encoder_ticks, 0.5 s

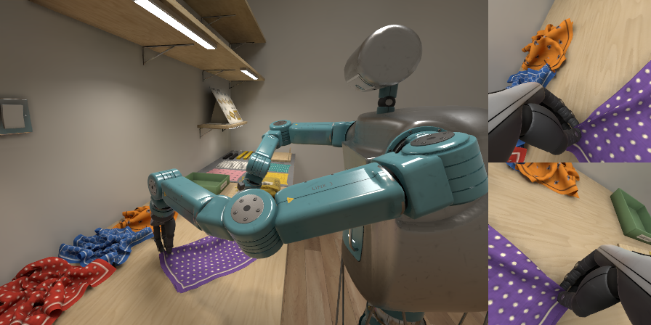R joints 100 30 -108 112 63 -86 126, 473 -129 822, -19 15 -97, 76 -61 -24, 0, tips 16 42 122, 21 56 124, 4 56 124. L joints 77 11 -59 53 58 -72 -4, 647 93 821, -19 15 -97, -76 60 24, 0, tips 16 -43 122, 20 -57 124, 4 -57 124. Torso joints 235. Base. Camera 313 657 1220, 19 -96 -22, -98 -20 1
3188,2389,819,3328,2761,1065,3480,0,16,42,122,21,56,124,4,56,124,2928,2175,1380,2655,2703,1224,1999,0,16,-43,122,20,-57,124,4,-57,124,235,0,0,2048

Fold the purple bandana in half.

3168,2399,810,3288,2740,1098,3447,0,16,48,120,21,50,122,4,54,123,2940,2112,1381,2528,2703,1273,1947,0,16,-47,120,20,-52,122,4,-56,123,235,0,0,2048
